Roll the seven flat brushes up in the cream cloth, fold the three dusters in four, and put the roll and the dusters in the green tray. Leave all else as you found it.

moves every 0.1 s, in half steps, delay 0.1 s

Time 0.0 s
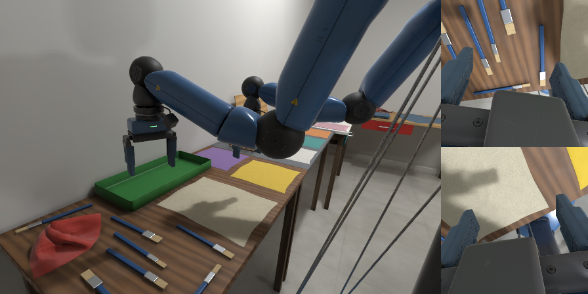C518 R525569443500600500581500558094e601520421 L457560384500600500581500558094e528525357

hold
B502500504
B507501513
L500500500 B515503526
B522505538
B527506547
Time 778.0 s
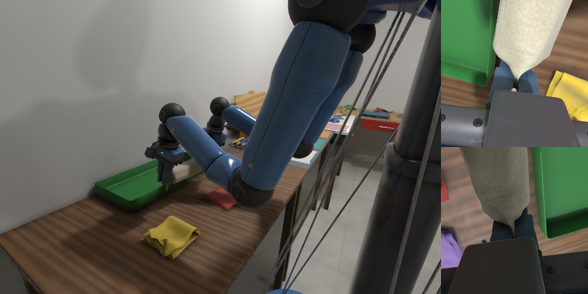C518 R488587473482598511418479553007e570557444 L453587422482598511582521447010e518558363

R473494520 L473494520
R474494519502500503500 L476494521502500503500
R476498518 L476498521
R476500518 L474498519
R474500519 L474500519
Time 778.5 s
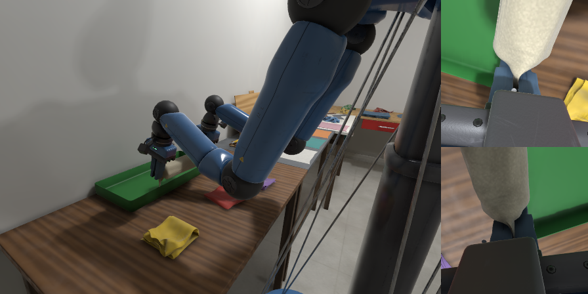C518 R480586480479597513418476552007e563555447 L445586429479597513582524448010e512555369

R473500520 L476502521
R474502519 L476502521
R476502518 L474502519
R476504518 L476502518
R478504517 L480504517
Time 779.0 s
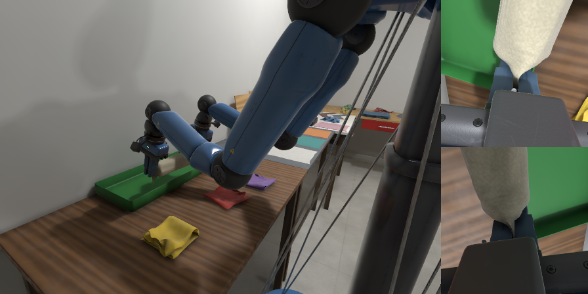C518 R473587485479597513418476552007e557552450 L438587434479597513582524448010e506551374

R479508516500500500500 L479508516
R478514514 L479514516
R480520513499500498500 L481518514499500498500
R481520512 L482522513
R486518511 L486518511
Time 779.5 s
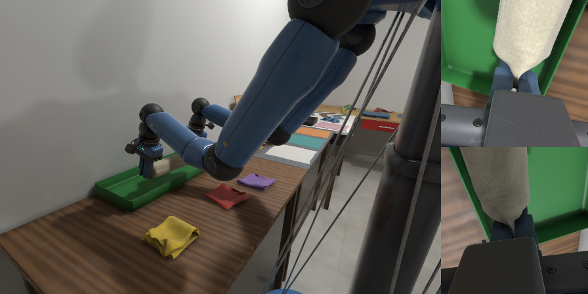C518 R467592489481597512418477553007e552548453 L432592438480597512582523447010e502548378

R490512507500500500500 L492512506
L497504502502500499500
R499500498
L500498500
hold
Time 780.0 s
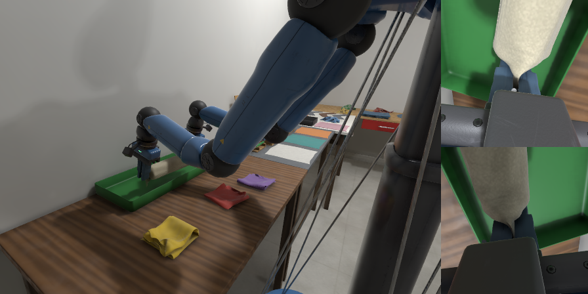C518 R465594490481597512418477553007e550548454 L431594439481597512582523447010e501547378

R500498500
R500500500 L500500500
R500506500 L500506500
R498514501499500498500 L498514501499500498500
R495520504 L497520502
R491522504499500498500 L494524505499500498500
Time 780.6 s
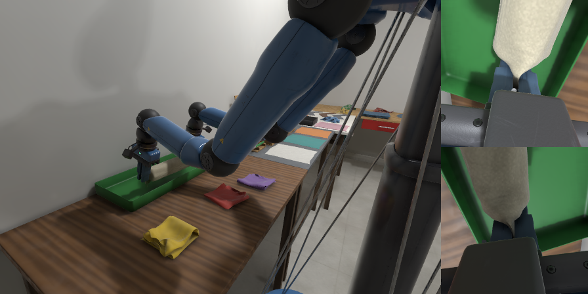C518 R465597491481598512418478553007e550547454 L430597439482598512582522447010e500547379

R489522506 L492522506
R488516507499500498500 L489516508499500498500
R486512508 L486512511
R483510510 L483512510
R483512510499500498500 L483510510
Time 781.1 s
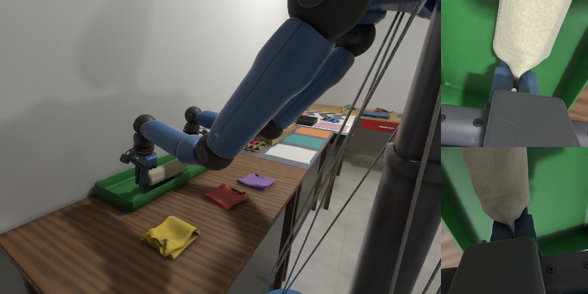C518 R462601493483598511418480553007e546545456 L427601442483598510582520447010e497544381

R481510512 L482510513499500498500
R483510510 L482510513
R483510510 L483508510501500502500
R481508512500500503500 L483508510
R483506510 L483508510
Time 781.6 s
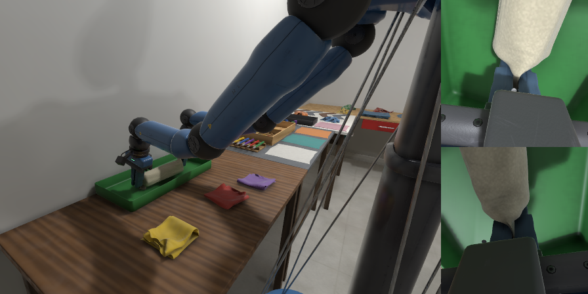C518 R457605496484598510418481553007e540539459 L422605445483598510582520447010e492539385

R483506510501500502500 L484506512501500502500
R483506510501500502500 L484504512
R483504510502500503500 L483504510502500503500
R483504510 L483504510
R484502509502500503500 L486504511502500503500
